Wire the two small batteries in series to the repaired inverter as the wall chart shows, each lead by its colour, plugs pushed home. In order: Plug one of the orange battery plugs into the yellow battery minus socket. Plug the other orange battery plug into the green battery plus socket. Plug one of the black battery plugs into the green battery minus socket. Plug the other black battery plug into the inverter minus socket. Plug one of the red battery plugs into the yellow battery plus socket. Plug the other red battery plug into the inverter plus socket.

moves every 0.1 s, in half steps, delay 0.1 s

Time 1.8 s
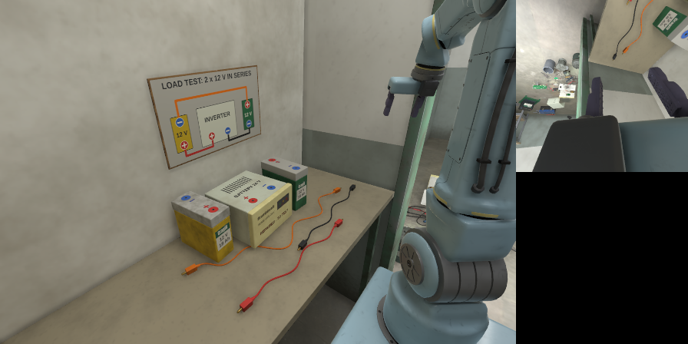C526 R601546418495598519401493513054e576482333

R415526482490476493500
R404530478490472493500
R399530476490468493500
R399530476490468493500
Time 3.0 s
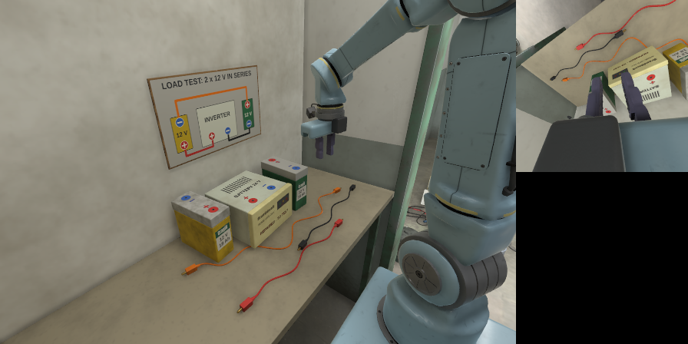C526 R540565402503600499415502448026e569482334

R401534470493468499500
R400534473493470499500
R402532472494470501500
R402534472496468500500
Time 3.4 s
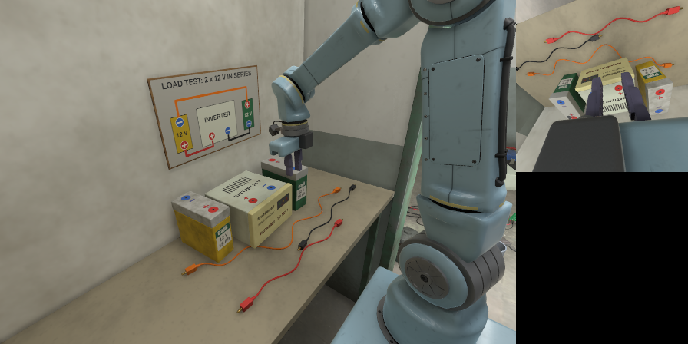C526 R518572396505600495429500429026e561483343

R404536473496466500500
R401536475494466501500
R402536477494468501500
R404538478496466502500e440532547
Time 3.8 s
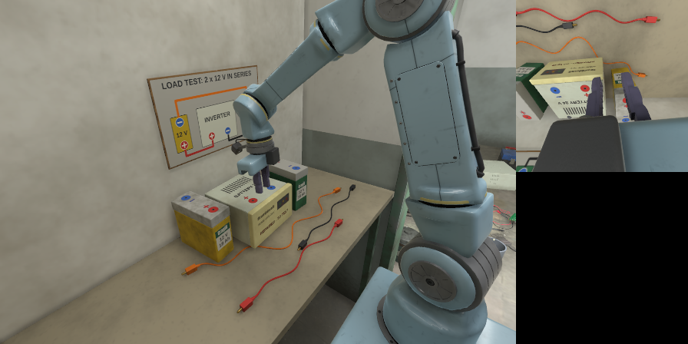C526 R497580390507599492449497414026e549488352

R404540478498466501500e439536545
R408542480498466501500
R406544481497464503500
R412546485497464503500
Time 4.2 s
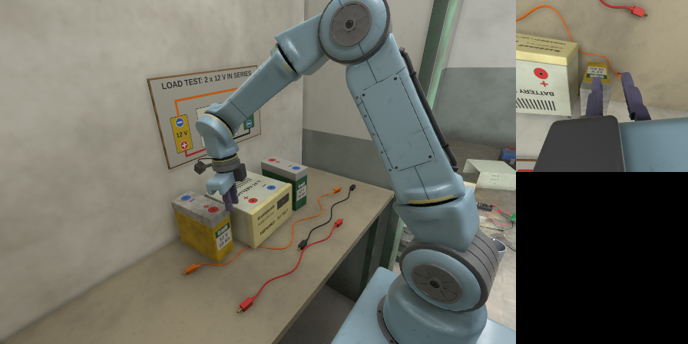C526 R476588385509599492472495404026e535495362

R417546487499464503500
R423548489501464502500
R426552492501464502500
R435554497501464502500
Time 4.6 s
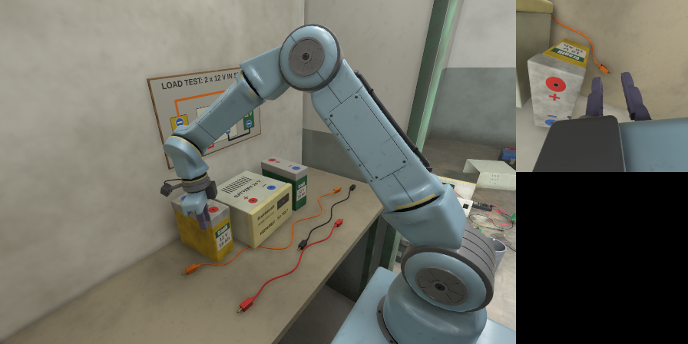C526 R458598382510599493499493400026e520506367

R443554500503464501500
R451556504503464503500
R458560508505464502500e460552518
R471562513505466502500
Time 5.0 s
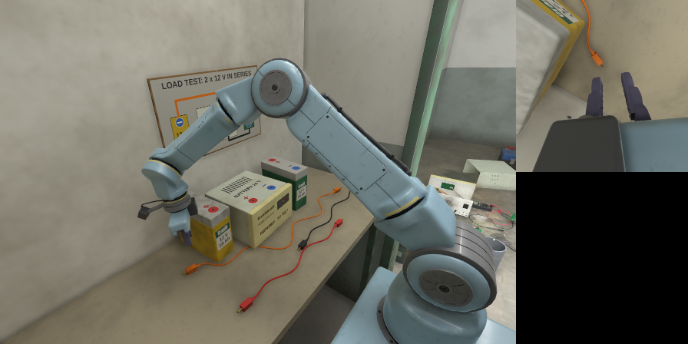C526 R445610382510599498526495404026e508518370

R479562516505466502500
R489552514505472502500
R494538511504480500500
R499522507502488499500
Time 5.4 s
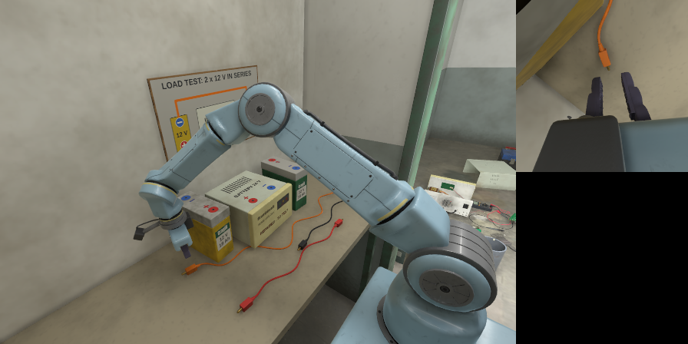C526 R440623385509600504549499413026e502527373

R499510503
hold
R500500500
hold
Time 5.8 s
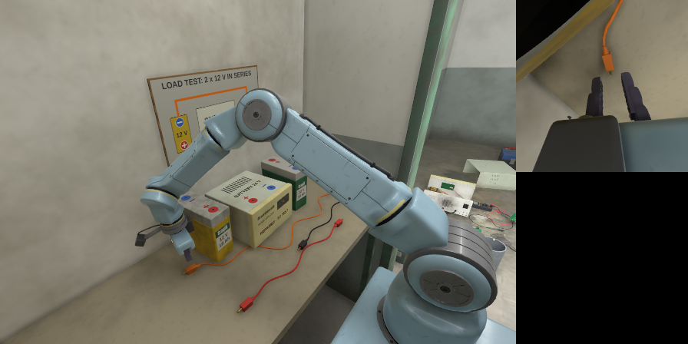C526 R439626386509599505553500415026e501529373

hold
R501516502500496500500
R503534501500494500500
R503548501500492500500
R503550501
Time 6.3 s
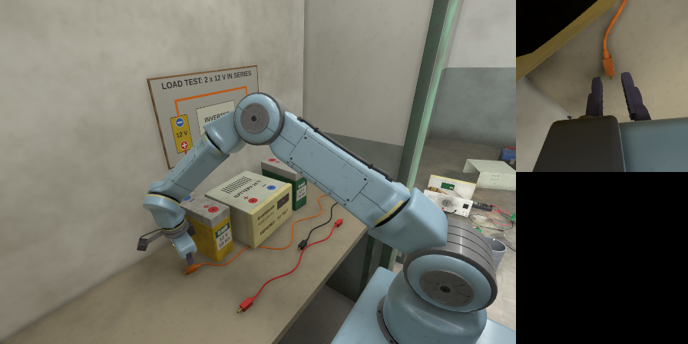C526 R440631386509599505556499417026e500531374

R503546501500496500500
R501536502
R501524502
R501516502
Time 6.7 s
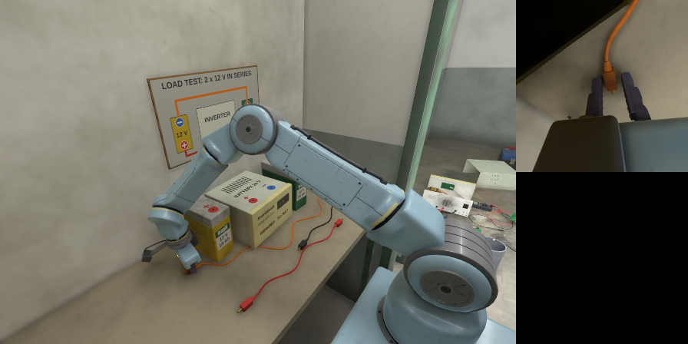C526 R440640386509599506558499419026e497536375

R500508500
hold
hold
hold
R500500500500498500474
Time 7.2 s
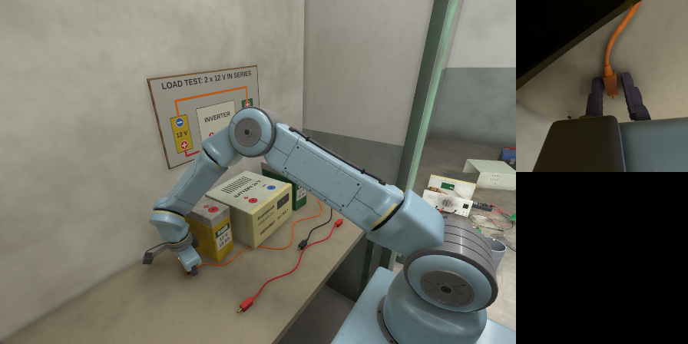C526 R440642386509599506558500419026e496537375

hold
hold
hold
hold
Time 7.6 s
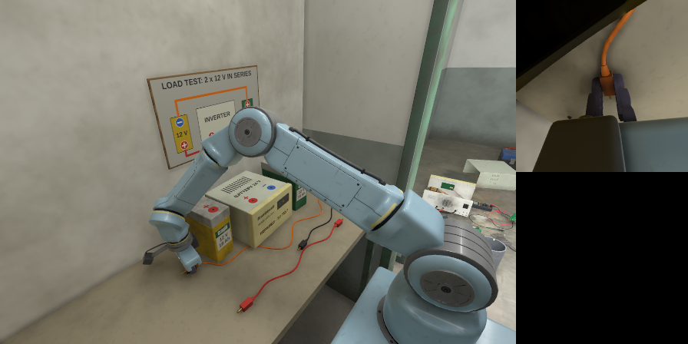C526 R440642387509599506559500419015e496537375

hold
R507494492502500499500e504492498
R521486478505500496500e507476486
R536476458508498494500e507458468
